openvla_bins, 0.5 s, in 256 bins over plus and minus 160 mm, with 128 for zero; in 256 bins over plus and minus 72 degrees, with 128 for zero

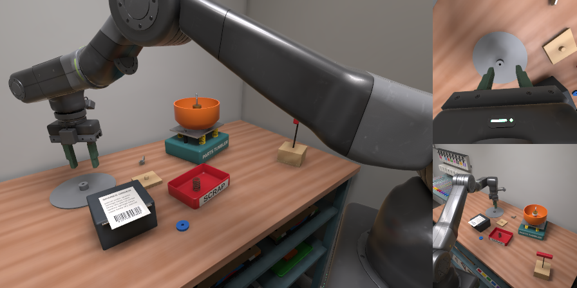R -367 53 644, 0 91 42, 100 -2 5, 48. Base. Camera 402, 0 -91 -42

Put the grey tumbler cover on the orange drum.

120 147 129 128 118 123 111 128 128 128
